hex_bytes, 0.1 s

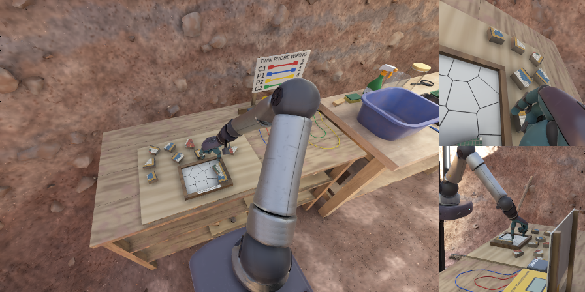R -46 707 544, 0 100 0, -99 0 16, 45, tips 15 6 125, 15 87 126, 6 44 74, -10 41 64, -22 40 58. Base. Camera 783, 0 75 66, 100 0 0

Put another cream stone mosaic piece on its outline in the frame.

7C18A27FD8048019E28948008008008008008008008008008007F37F8800800800800800800
